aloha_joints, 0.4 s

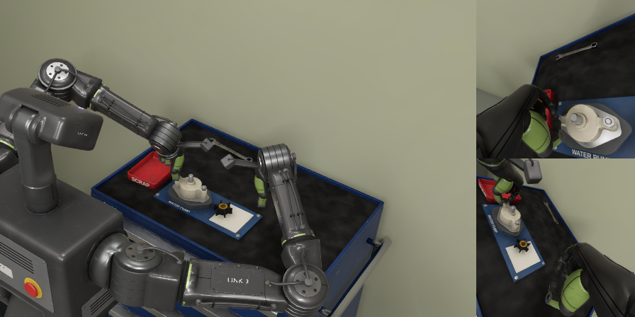R joints 78 60 -57 110 82 -78 16, 486 -234 1096, -1 0 -100, 85 52 -1, 9, tips 17 30 106, 18 64 108, 6 43 74, -10 40 66, -21 39 60. L joints 112 14 -113 99 74 -83 116, 513 44 1022, 0 -1 -100, -87 -49 0, 2, tips 18 -34 106, 18 -58 108, 7 -44 64, -10 -42 58, -22 -42 53. Torso joints 444. Base. Camera -595 -804 2111, 69 41 -59, 55 -84 6
[1.954, 0.239, -1.980, 1.729, 1.294, -1.456, 2.020, 0.02, 0.018, -0.034, 0.106, 0.018, -0.058, 0.108, 0.007, -0.044, 0.064, -0.010, -0.042, 0.058, -0.022, -0.042, 0.053, 1.367, 1.050, -0.998, 1.920, 1.430, -1.369, 0.284, 0.09, 0.017, 0.030, 0.106, 0.018, 0.064, 0.108, 0.006, 0.043, 0.074, -0.010, 0.040, 0.066, -0.021, 0.039, 0.060, 0.444, 0.000, 0.000, 0.000]

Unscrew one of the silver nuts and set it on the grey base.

[1.914, 0.091, -1.966, 1.501, 1.489, -1.706, 2.357, 0.01, 0.018, -0.033, 0.106, 0.018, -0.059, 0.108, 0.007, -0.043, 0.064, -0.010, -0.042, 0.058, -0.022, -0.041, 0.053, 1.369, 1.047, -0.998, 1.923, 1.428, -1.372, 0.288, 0.10, 0.017, 0.030, 0.106, 0.017, 0.064, 0.108, 0.006, 0.044, 0.074, -0.010, 0.040, 0.066, -0.021, 0.039, 0.060, 0.444, 0.000, 0.000, 0.000]
